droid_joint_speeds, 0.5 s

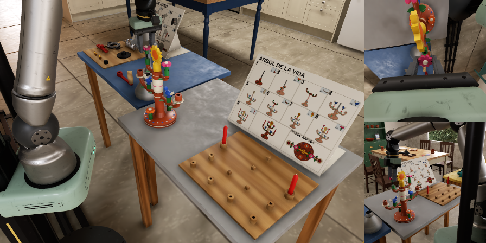R joints -30 15 21 94 2 69 -67, 357 381 1100, -7 12 -99, -90 -44 0, 35. Torso joints 489. Base. Camera 372 -649 1514, 9 79 -60, 99 -12 -1

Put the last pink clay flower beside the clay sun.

[0.00, 0.02, 0.00, 0.04, -0.01, -0.05, 0.00, 0.72, 0.000, 0.000, 0.000, 0.000]
